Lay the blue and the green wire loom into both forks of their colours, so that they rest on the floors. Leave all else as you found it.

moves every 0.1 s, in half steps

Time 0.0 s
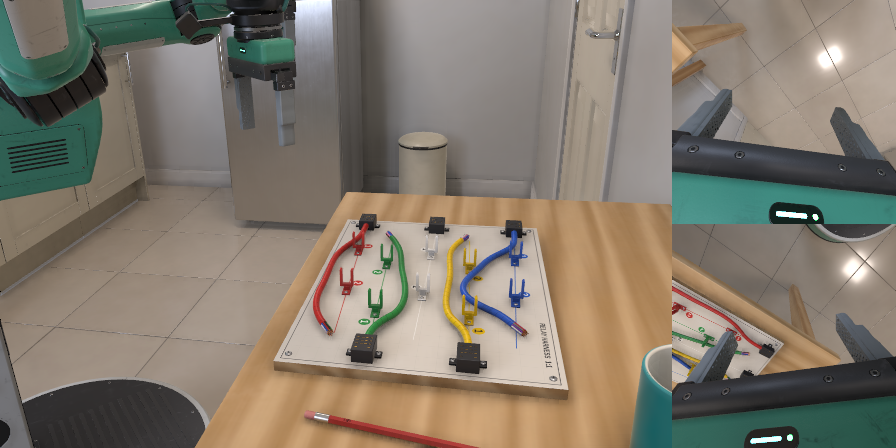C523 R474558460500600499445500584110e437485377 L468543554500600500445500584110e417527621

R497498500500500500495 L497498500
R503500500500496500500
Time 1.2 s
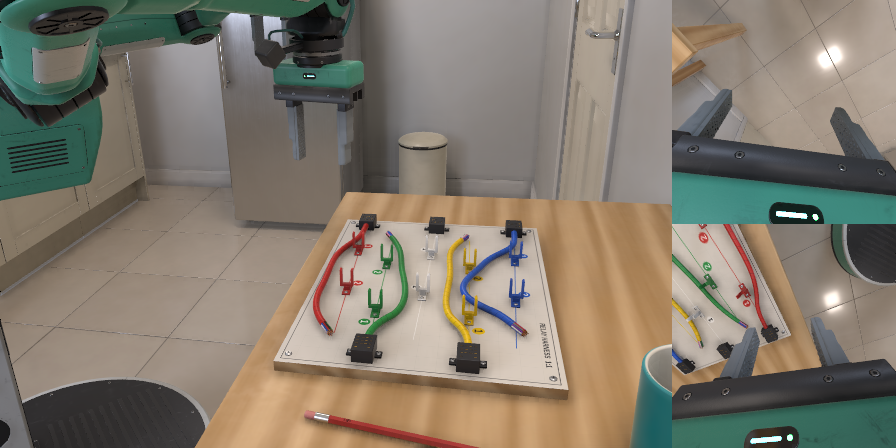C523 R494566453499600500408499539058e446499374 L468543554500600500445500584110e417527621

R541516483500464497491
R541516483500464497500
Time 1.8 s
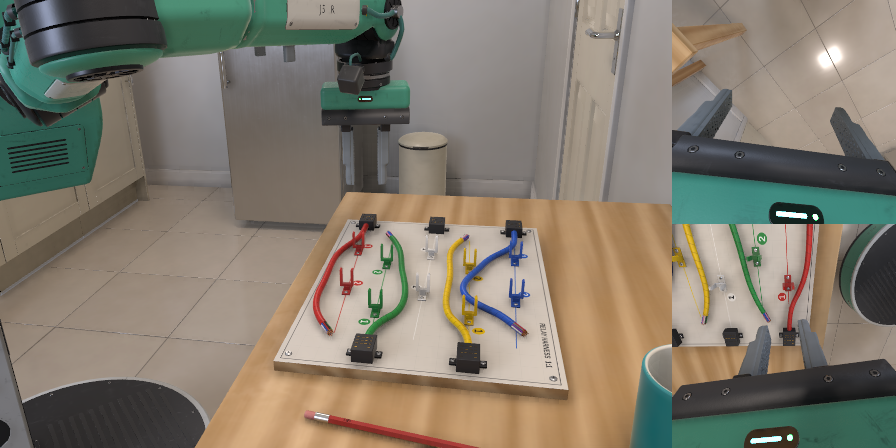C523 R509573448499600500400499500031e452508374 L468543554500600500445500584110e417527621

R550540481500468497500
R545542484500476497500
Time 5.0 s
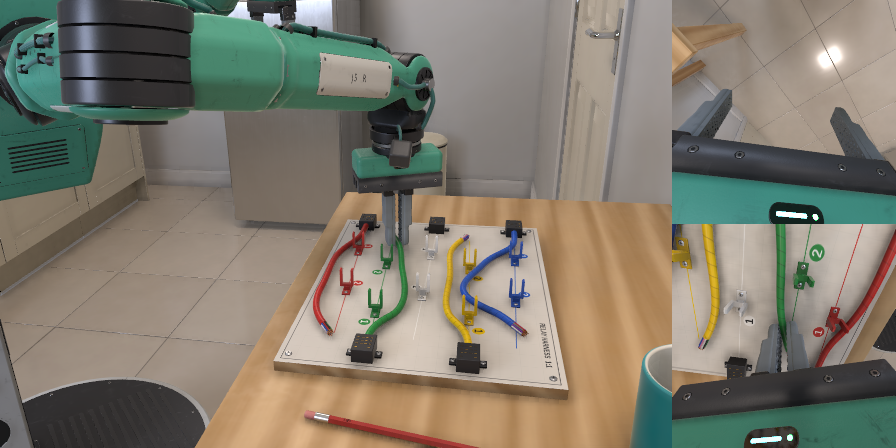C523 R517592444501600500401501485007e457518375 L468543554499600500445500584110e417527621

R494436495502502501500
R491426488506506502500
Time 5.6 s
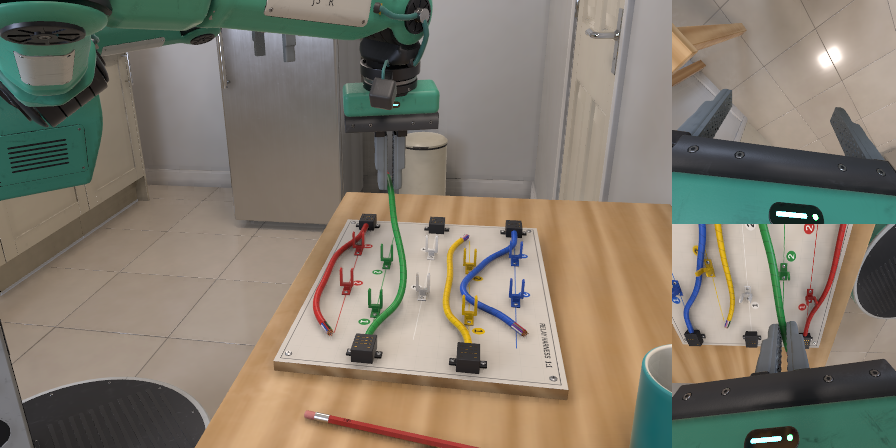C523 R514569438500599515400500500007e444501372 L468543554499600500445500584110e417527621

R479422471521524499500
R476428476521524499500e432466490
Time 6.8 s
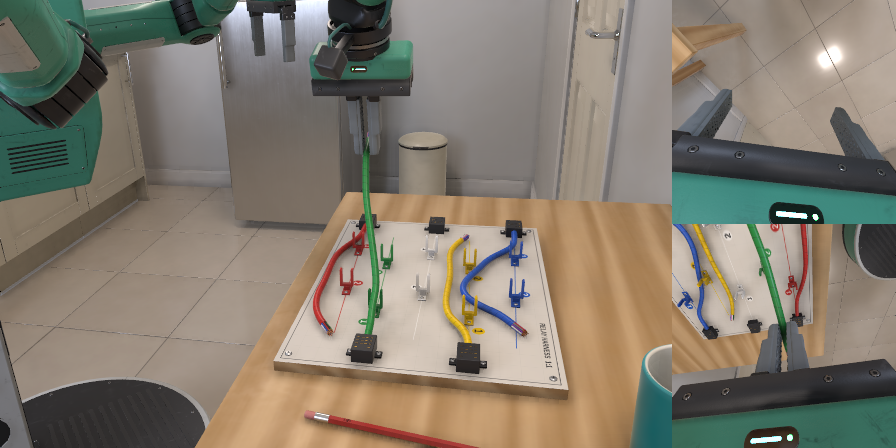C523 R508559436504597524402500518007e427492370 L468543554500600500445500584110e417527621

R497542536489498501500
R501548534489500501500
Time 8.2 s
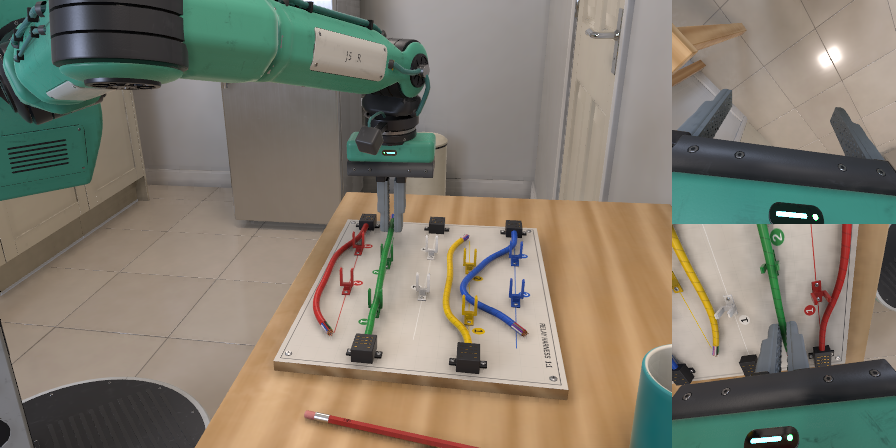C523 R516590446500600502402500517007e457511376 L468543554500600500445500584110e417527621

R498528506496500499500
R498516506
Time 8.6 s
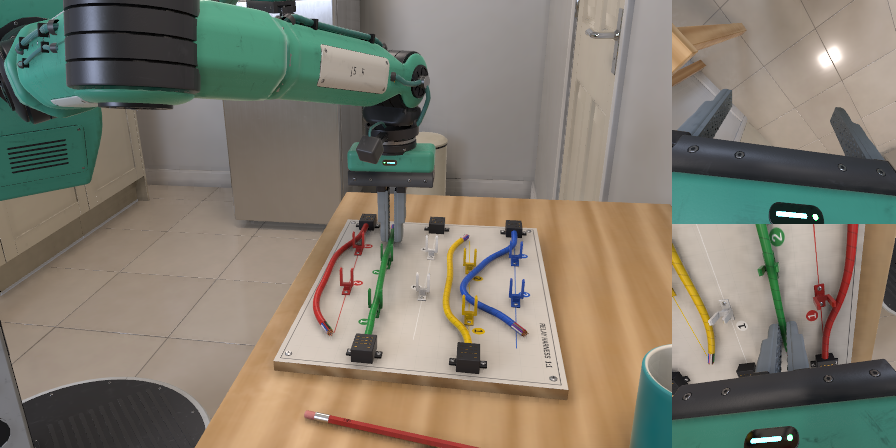C523 R516593446500600500402500518007e459515376 L468543554500600500445500584110e417527621

hold
R499500504
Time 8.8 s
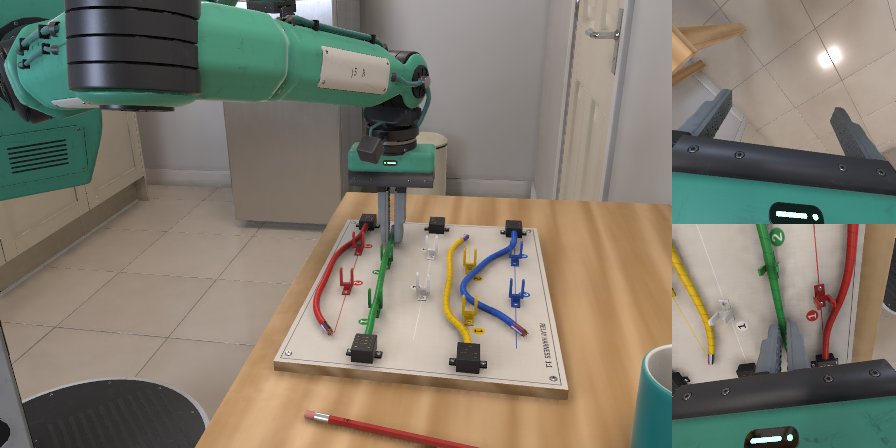C523 R516593446500600500402500518007e459515376 L468543554500600500445500584110e417527621

R498500506501500498519
R496500505
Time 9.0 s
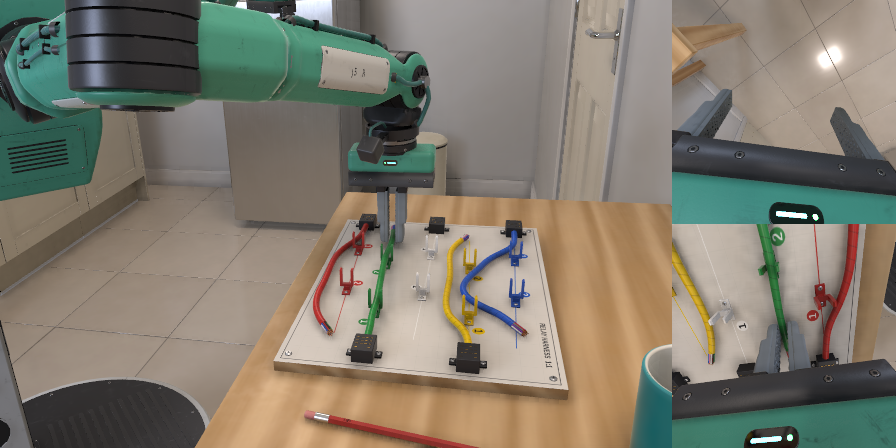C523 R516593447500600500402500518019e459516376 L468543554499600500445500584110e417527621

hold
hold
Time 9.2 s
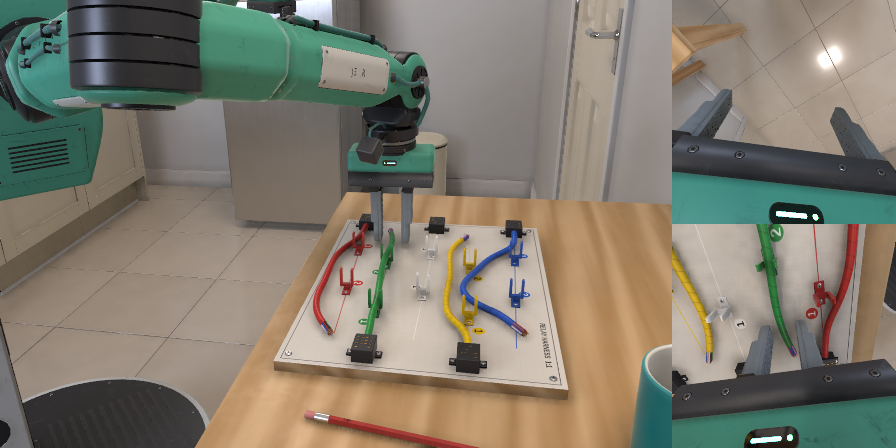C523 R516593447500600500402500518026e459515376 L468543555499600500445500584110e417527621

R497498500
hold
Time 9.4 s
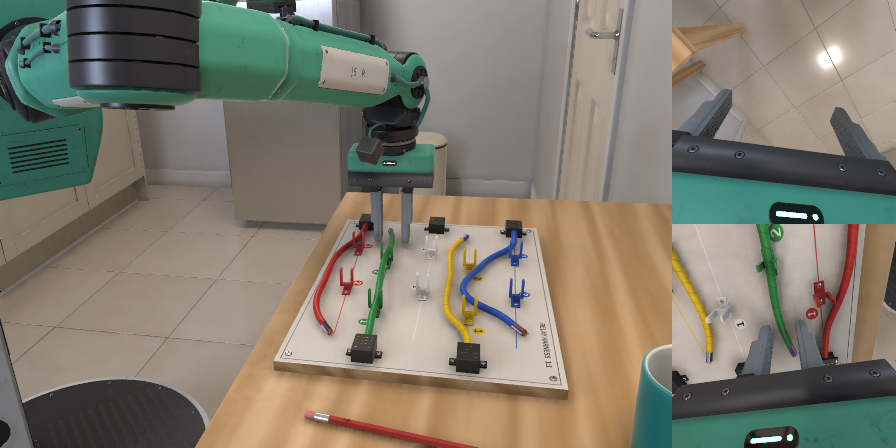C523 R516593447500600500402500518026e459515376 L468543554499600500445500584110e417527621

hold
hold
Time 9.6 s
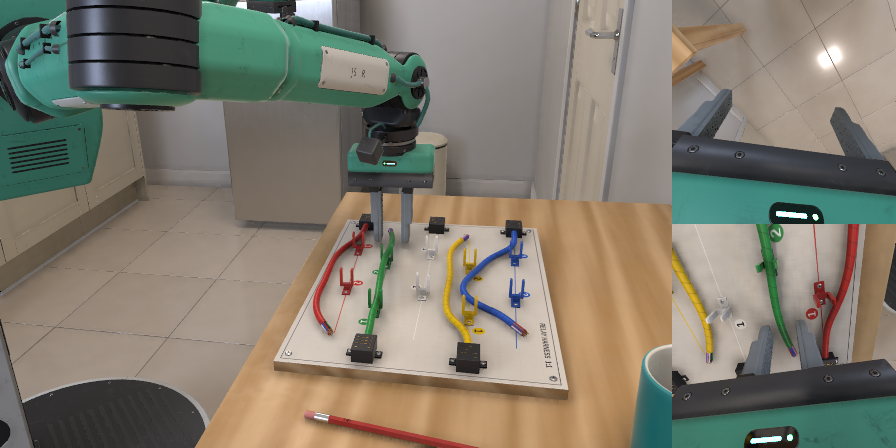C523 R516593447500600500402500518026e459515376 L468543554499600500445500584110e417527621

R497476500
R497450498500498500500
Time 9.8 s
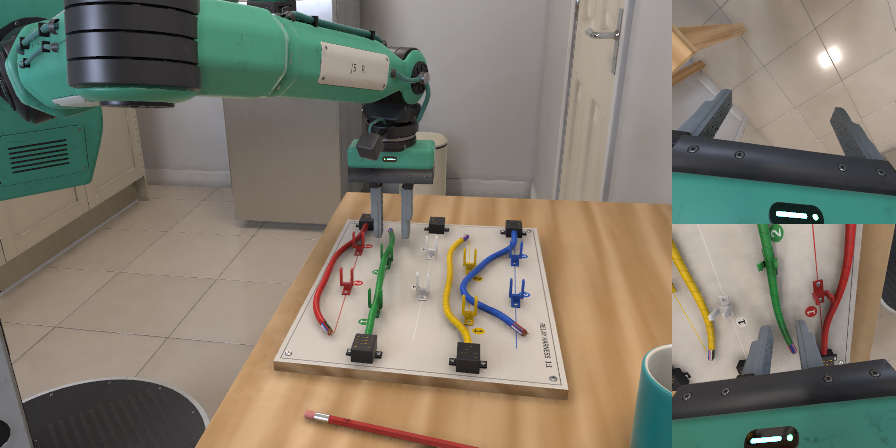C523 R516590447500600500402500518026e458515376 L468543554499600500445500584110e417527621

R500426490500496500500
R506418479500492500500
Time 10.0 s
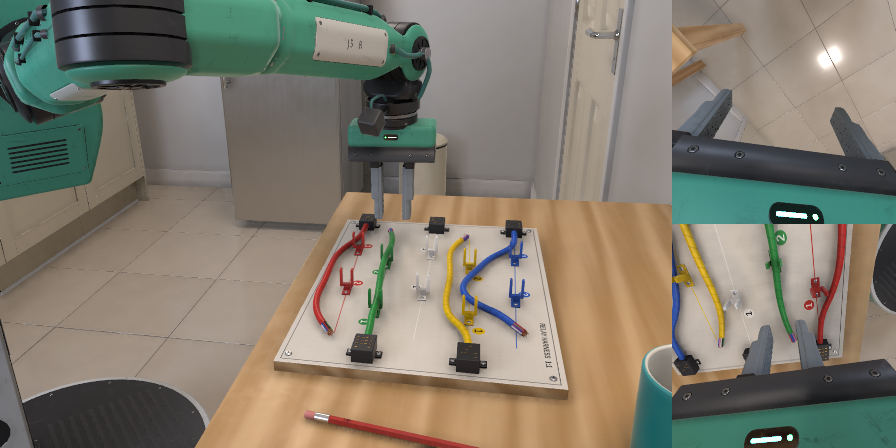C523 R516582446500600500401500516026e457511376 L468543554499600500445500584110e417527621

R521440453500482500500
R535470426500474500500
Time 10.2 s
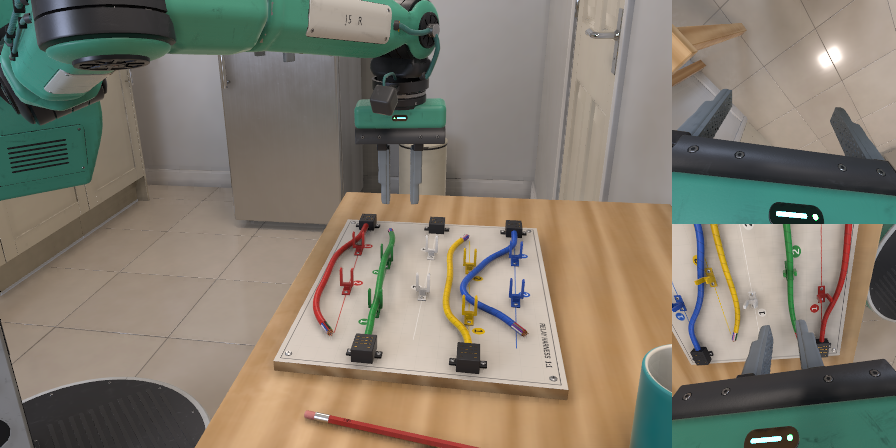C523 R519577440500600500400500508026e454507376 L468543554500600500445500584110e417527621

R541490411501468498500
R544496407501466498503
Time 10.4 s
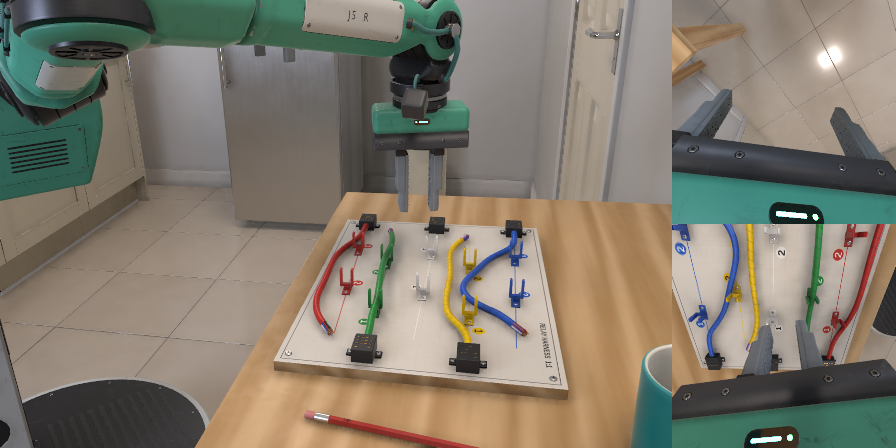C523 R524577430500600501400500496026e451504375 L468543554499600500445500584110e417527621

R544498407498466499500
R545500406498466499500e498502499
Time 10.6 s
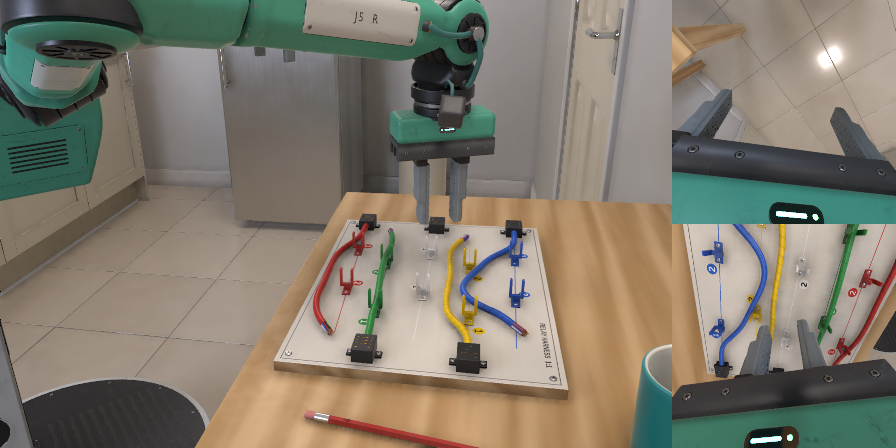C523 R529577420500600501401500483029e449504374 L468543554500600500445500584110e417527621

R545502406498466499500
R545504406498468499500
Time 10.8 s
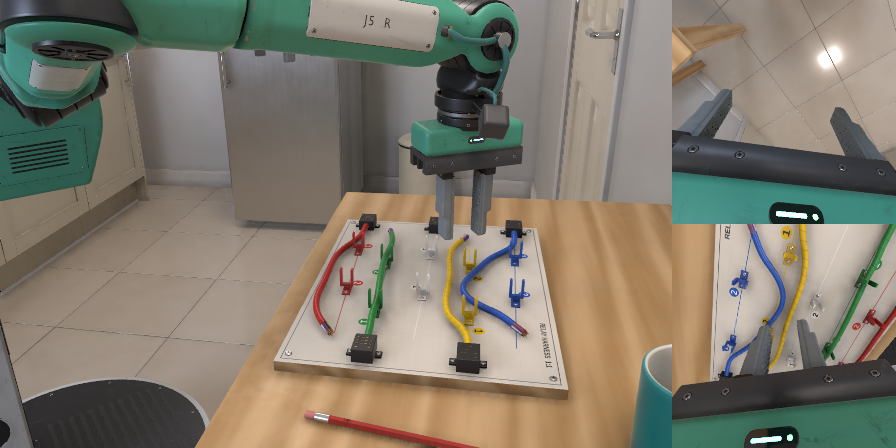C523 R534577410499600501404500471029e449504374 L468543554500600500445500584110e417527621

R543512412498472499500
R538522421500478497500
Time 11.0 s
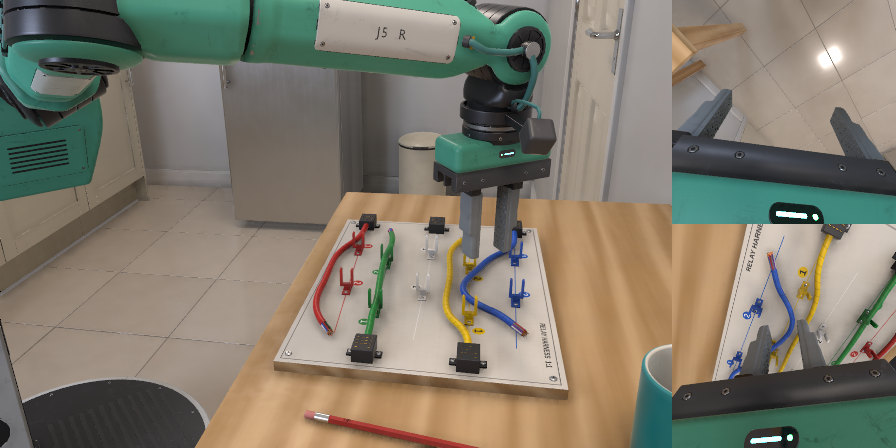C523 R539579400499600501407500462029e450507373 L468543554500600500445500584110e417527621

R528526441498486496500
R517524462497494498500
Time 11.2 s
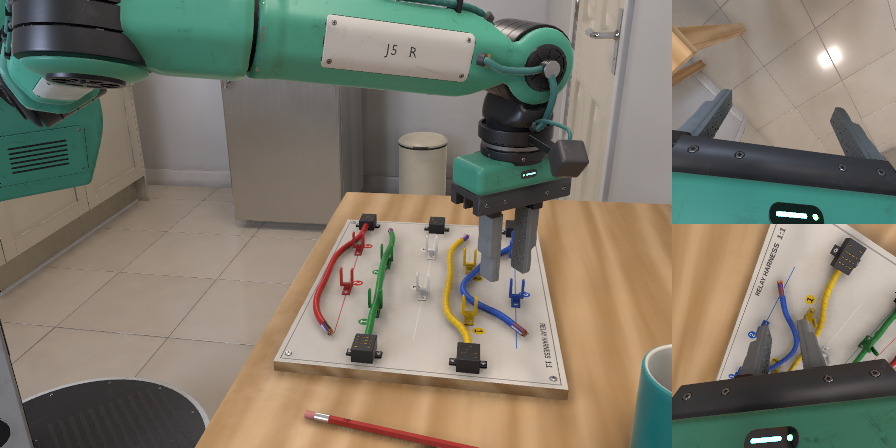C523 R542582394500600500409500458029e451509373 L468543554500600500445500584110e417527621

R506514482
hold
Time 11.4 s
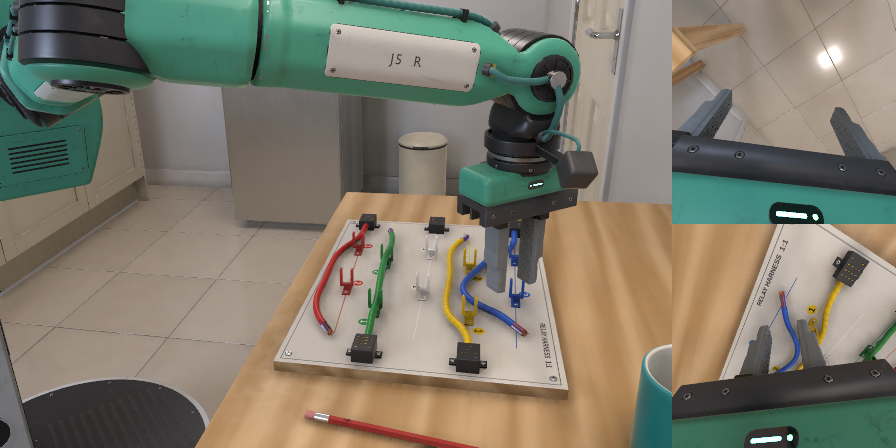C523 R543584393500600500409500458029e452511373 L468543554500600500445500584110e417527621

R497498500500500500500
hold
hold
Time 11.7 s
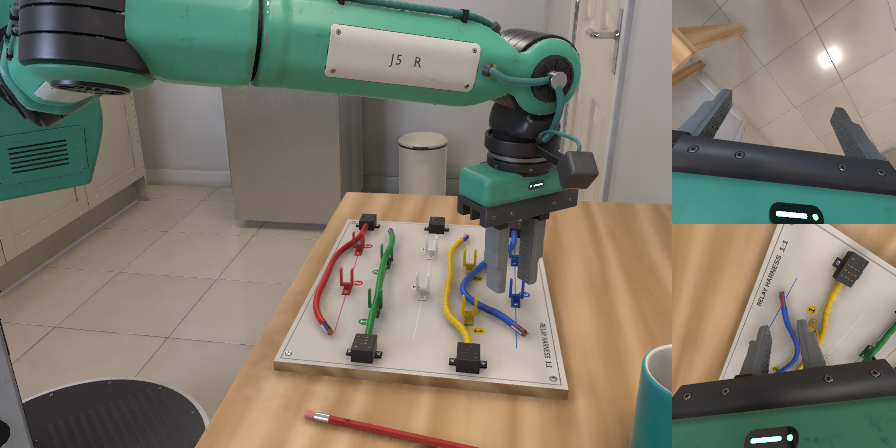C523 R543584393500600500409500458029e452511373 L468543554500600500445500584110e417527621

R497514500
R494528501
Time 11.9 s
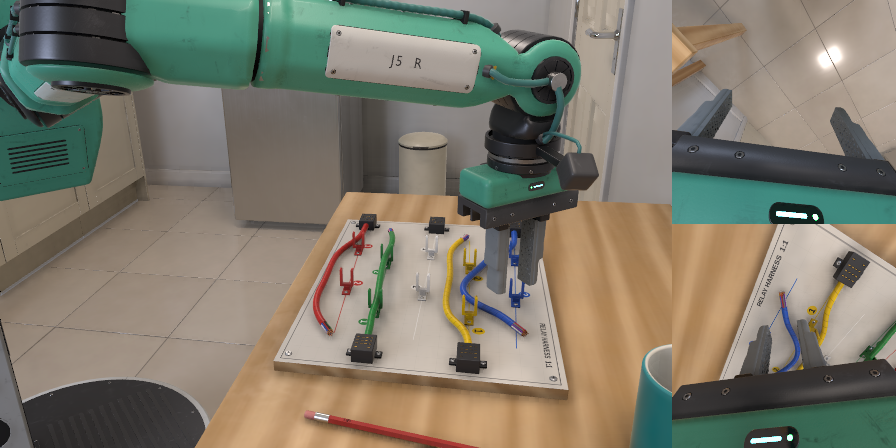C523 R543585393500600500409500458029e452511373 L468543554500600500445500584110e417527621

R494536501
R496536499
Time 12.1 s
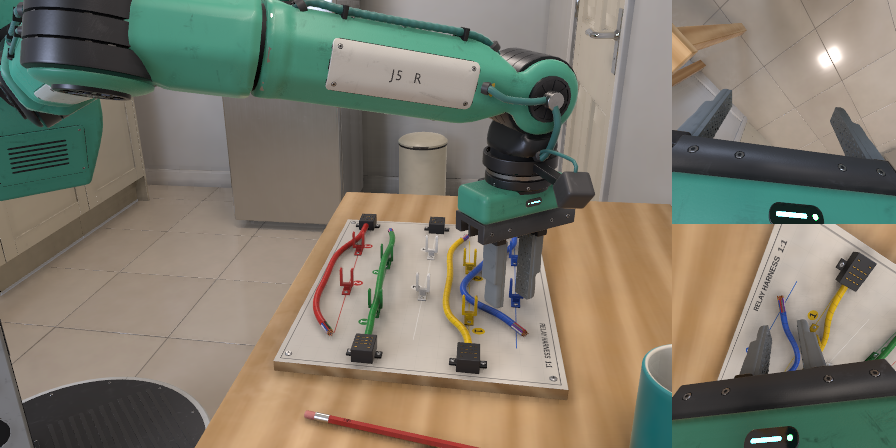C523 R542589393500600500409500458029e453512373 L468543554499600500445500584110e417527621

R497532500
R497524500
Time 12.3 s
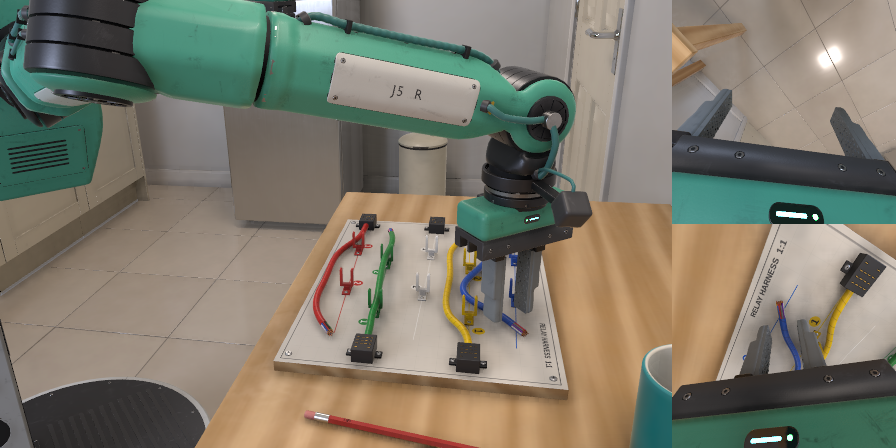C523 R542593393500600500409500458029e453513373 L468543554499600500445500584110e417527621

R497512500
hold
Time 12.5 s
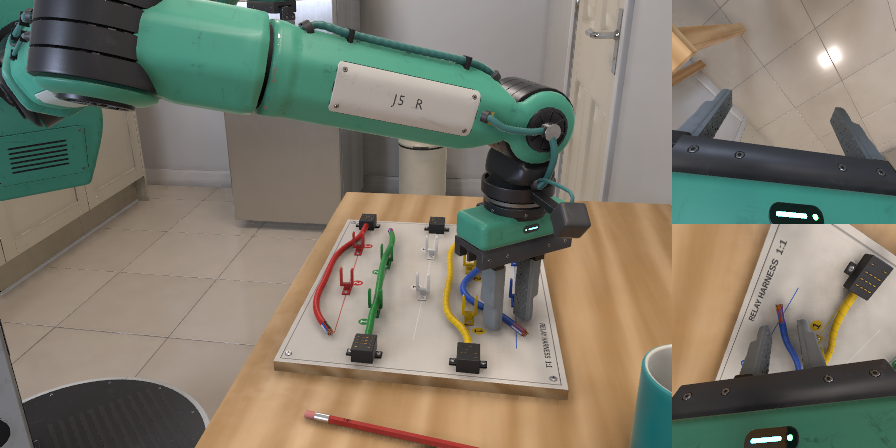C523 R542595393500600500409500458029e454514373 L468543554499600500445500584110e417527621

hold
R497496500500502500471
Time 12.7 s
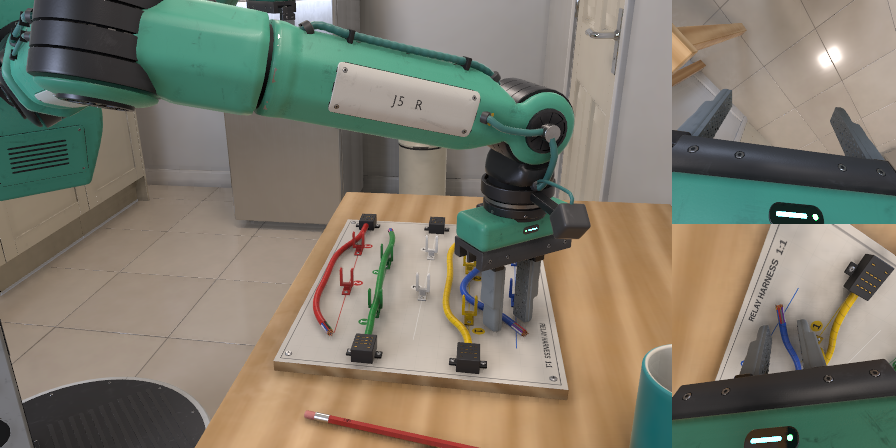C523 R542595393500600500409500458029e454514373 L468543554500600500445500584110e417527621

hold
hold
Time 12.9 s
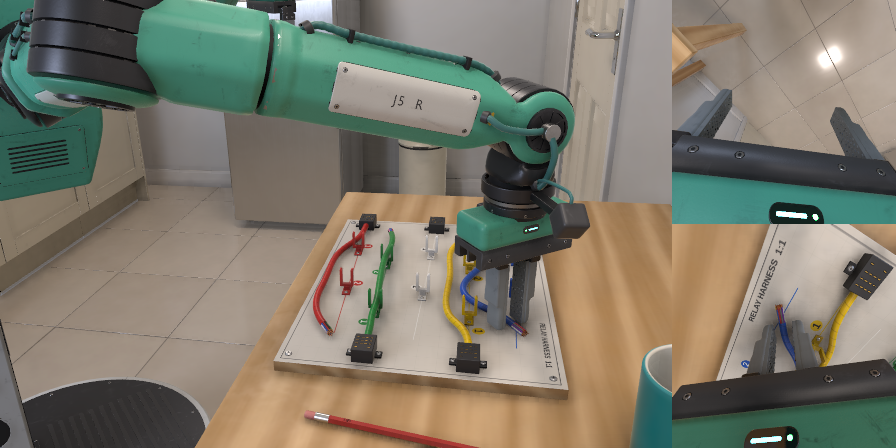C523 R542595393500600500409500459019e454514373 L468543554500600500445500584110e417527621

R497498500
hold
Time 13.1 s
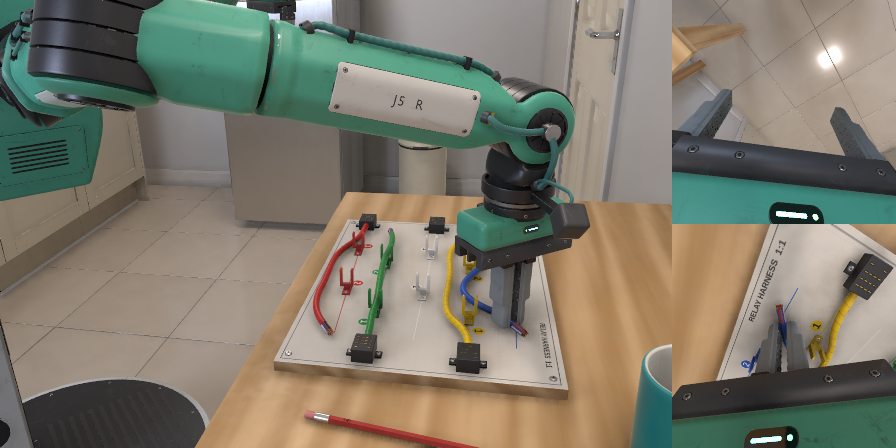C523 R542595393500600500409500459007e454514373 L468543554499600500445500584110e417527621

hold
hold
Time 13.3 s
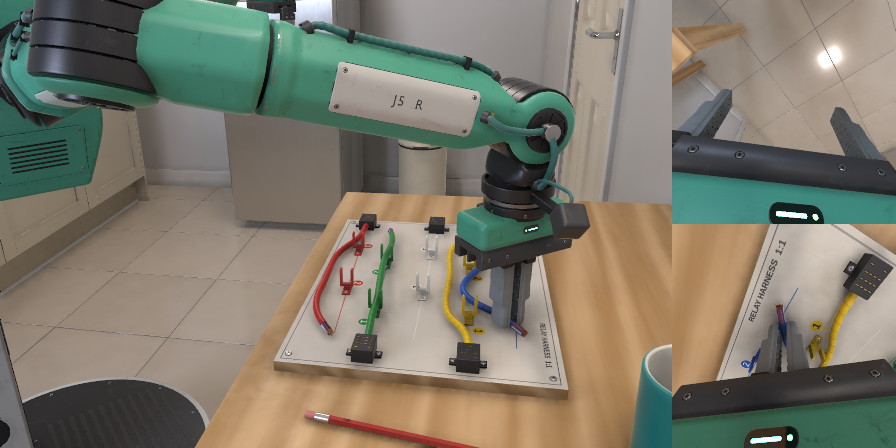C523 R542595393500600500409500459007e454514373 L468543554500600500445500584110e417527621

R497478500
R497456500
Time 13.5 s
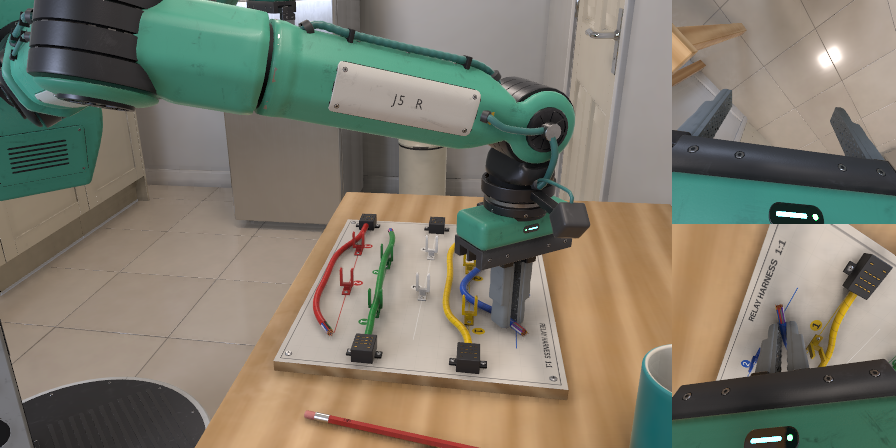C523 R542594393500600500409500459007e453514373 L468543554499600500445500584110e417527621

R499434502498506499500
R499426502497514498500e496480502
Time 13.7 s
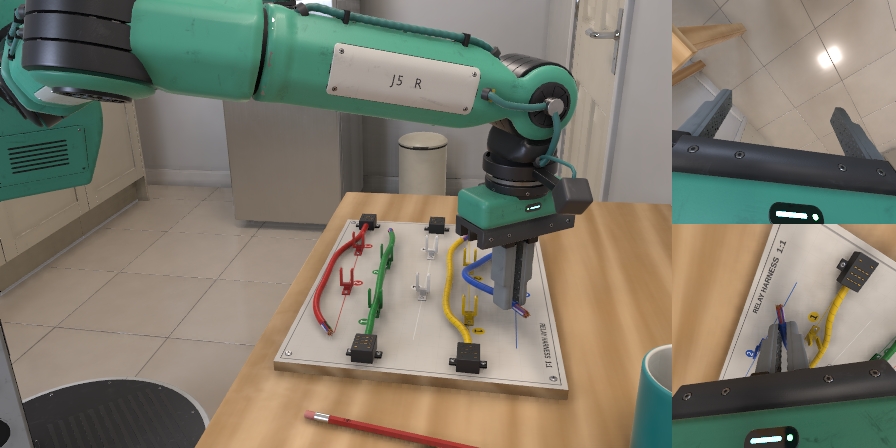C523 R542587393500600500408500460007e452512373 L468543554499600500445500584110e417527621

R500430503492524497500e499480504
R500442503491532498500e505488506
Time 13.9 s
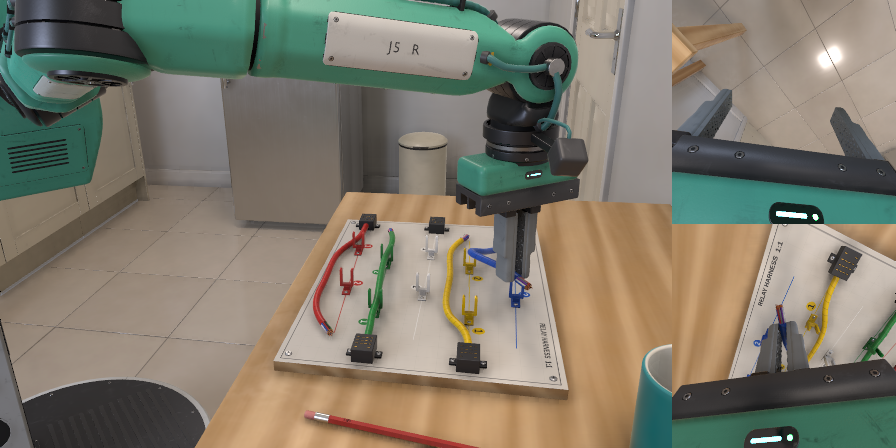C523 R543580393501600497405500468007e452509374 L468543554500600500445500584110e417527621

R503448502491534498500
R503450502491534498500
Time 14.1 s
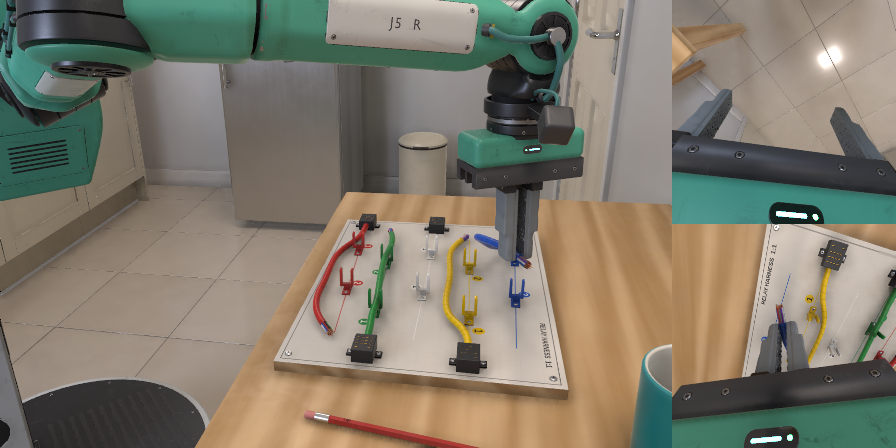C523 R543574393501600494402500480007e452507374 L468543554499600500445500584110e417527621

R502448504490534500500
R502450504490534500500
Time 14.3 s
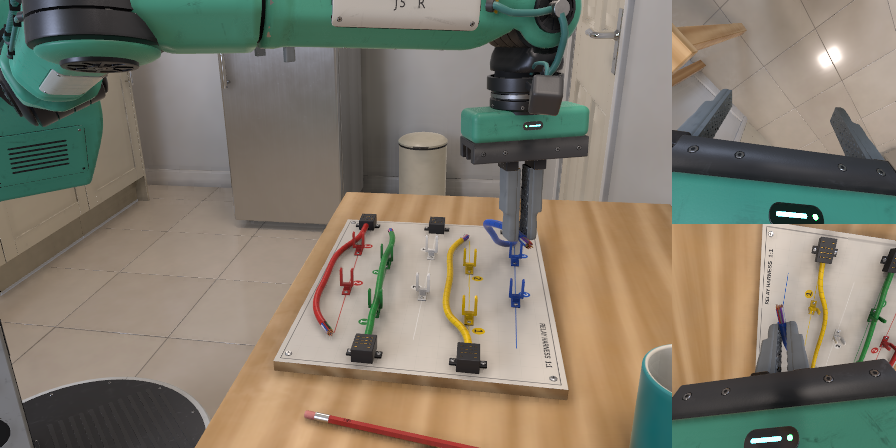C523 R544569394501599490400500493007e453507375 L468543554499600500445500584110e417527621

R503452502492534501500
R507456501492534501500
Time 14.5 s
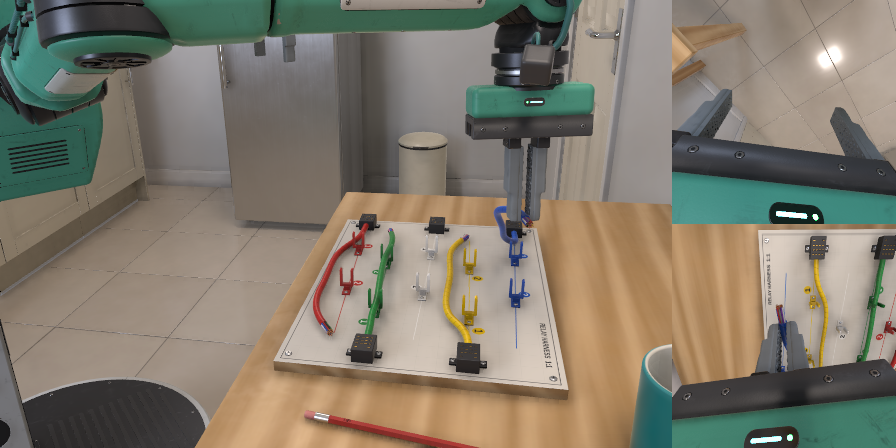C523 R545565394500599487400500503007e455506376 L468543554499600500445500584110e417527621

R510462497494530501500
R511470496497524500500
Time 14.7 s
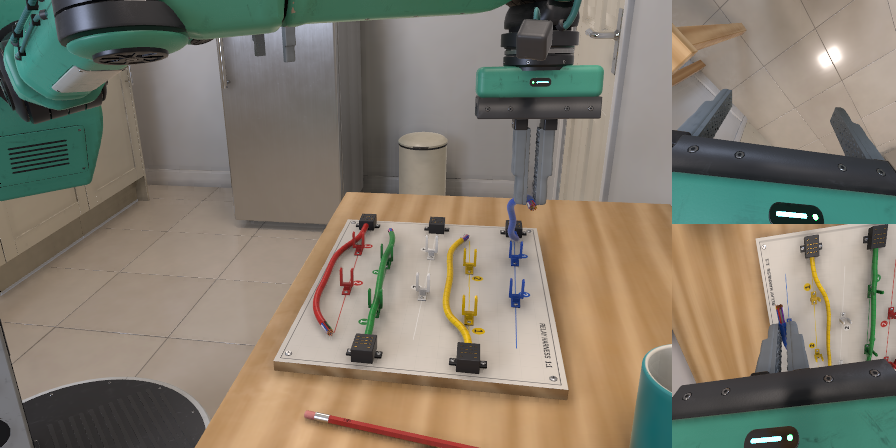C523 R546560394497599484402500518007e457505378 L468543554499600500445500584110e417527621

R505482496498514499500
R500490497
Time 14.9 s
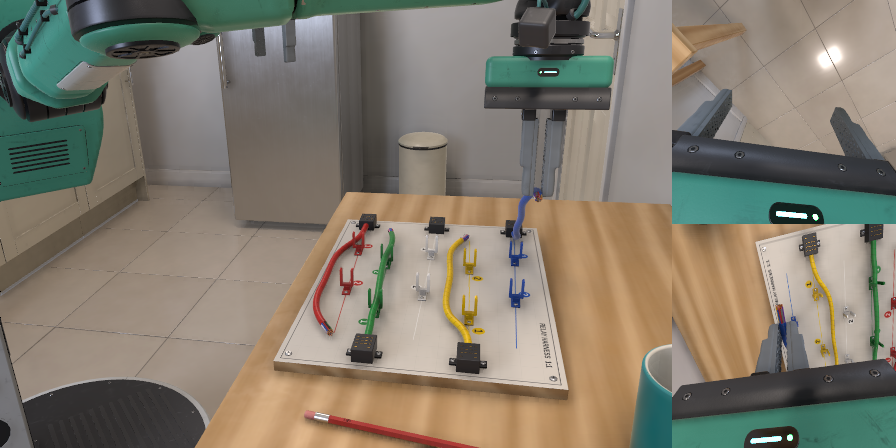C523 R548559394496599484403500524007e459505379 L468543555499600500445500584110e417527621

hold
hold
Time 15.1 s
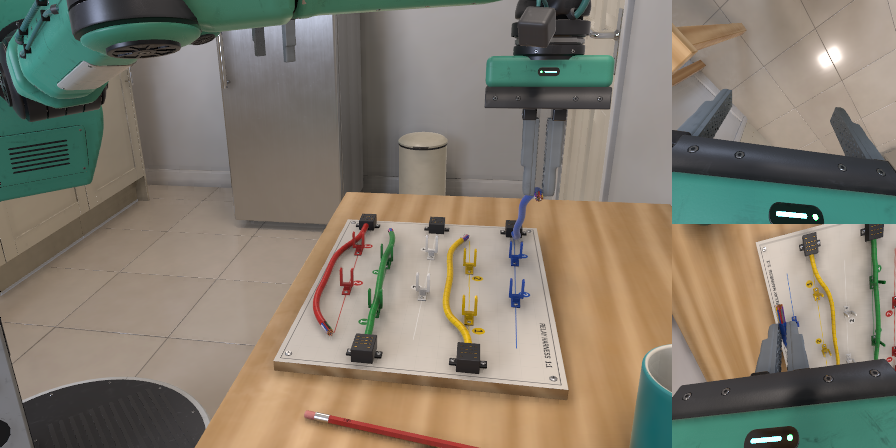C523 R548559394496599484403500524007e459505379 L468543554499600500445500584110e417527621

hold
hold
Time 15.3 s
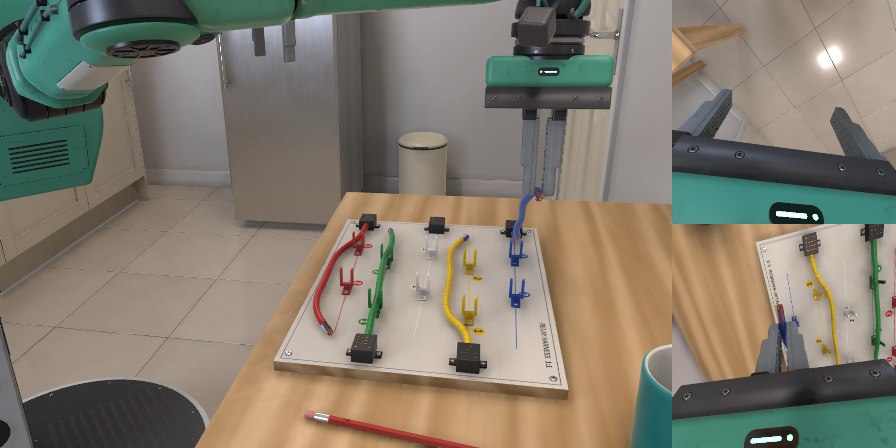C523 R548559394496599484403500524007e459505379 L468543554499600500445500584110e417527621

R494510488502500501500
R494526478503500500500
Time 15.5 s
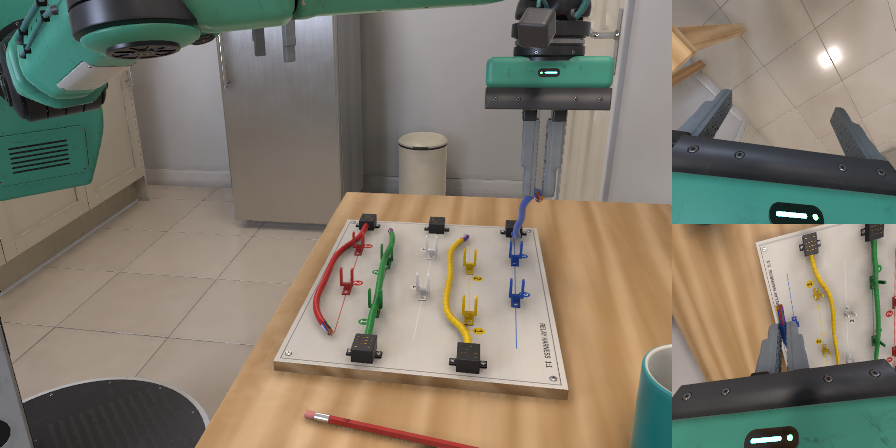C523 R548560393496599484403500524007e459505379 L468543554500600500445500584110e417527621

R495538471505498496500
R492542471507498498500
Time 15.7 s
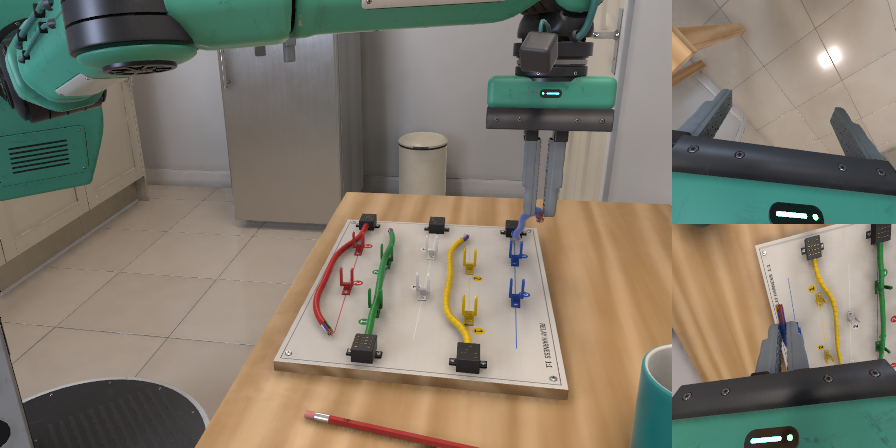C523 R548564390497599486403500524007e458509377 L468543554499600500445500584110e417527621

R490546474507500498500
R490548477505500496500
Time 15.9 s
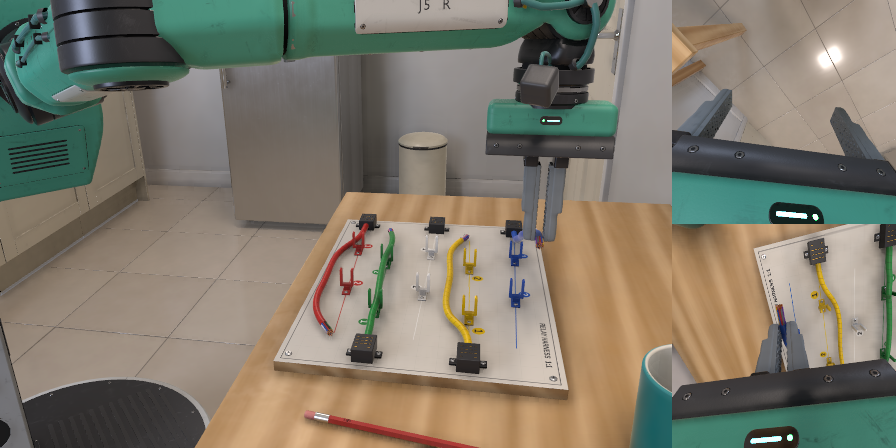C523 R547570388497599489403500524007e456511376 L468543554499600500445500584110e417527621

R489548479505500496500
R489544481506498499500
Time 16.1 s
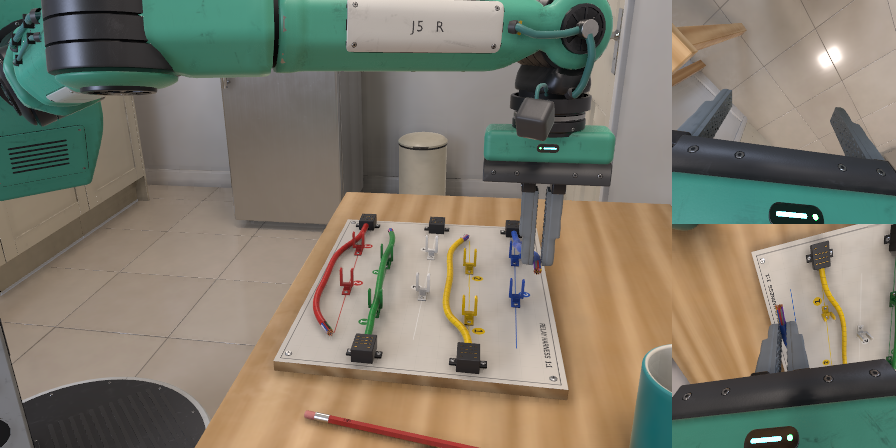C523 R546575386498600492403500524007e455512375 L468543554499600500445500584110e417527621

R488542486506498499500
R491540488504500498500
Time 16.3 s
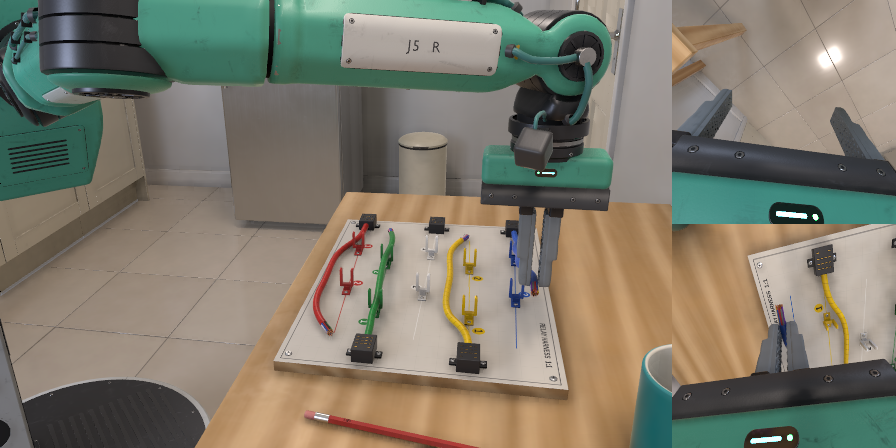C523 R546580385498600494403499524007e454512374 L468543554499600500445500584110e417527621

R493534489504500498500
R492532491
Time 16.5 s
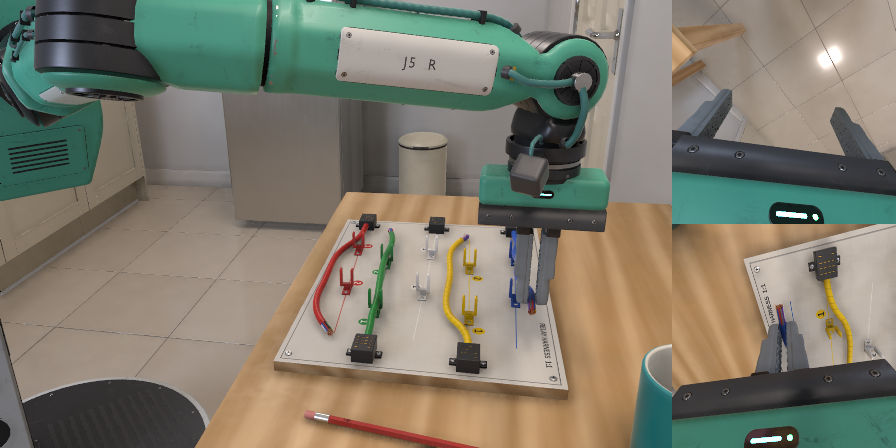C523 R545584384499600496403500524007e454513374 L468543554499600500445500584110e417527621

R493532492502498497500
R496530492504500498500
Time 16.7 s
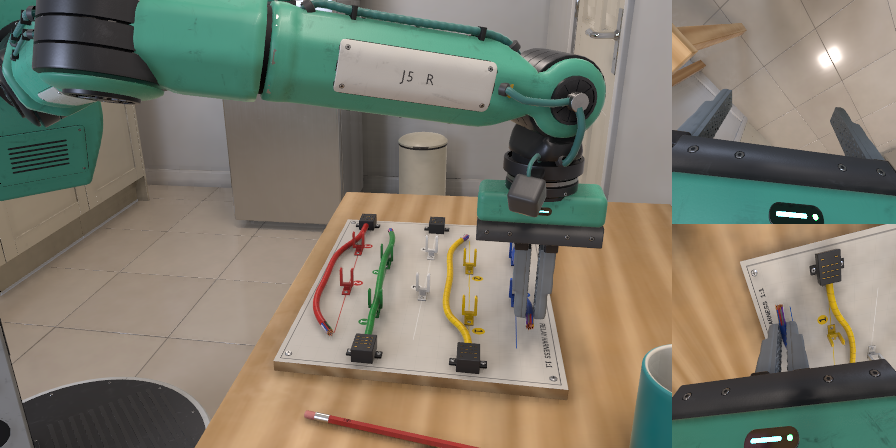C523 R545588384499600497403500524007e454513374 L468543554499600500445500584110e417527621

R496528492504500498500
R496526495
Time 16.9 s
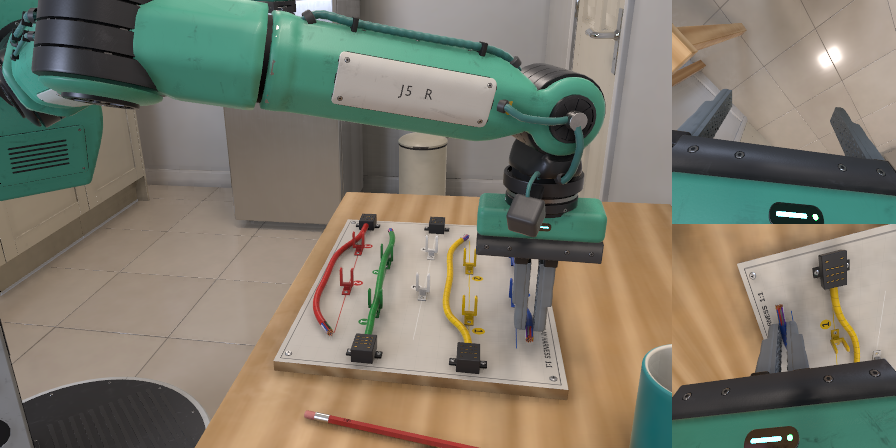C523 R545591383500600499403500524007e454514374 L468543554499600500445500584110e417527621

R496516495
hold
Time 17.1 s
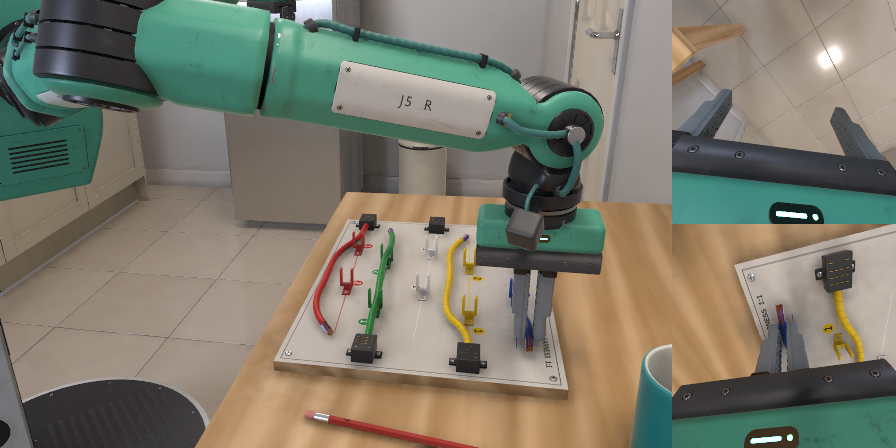C523 R545593383500600500403500524007e454515374 L468543554499600500445500584110e417527621

hold
R494498495
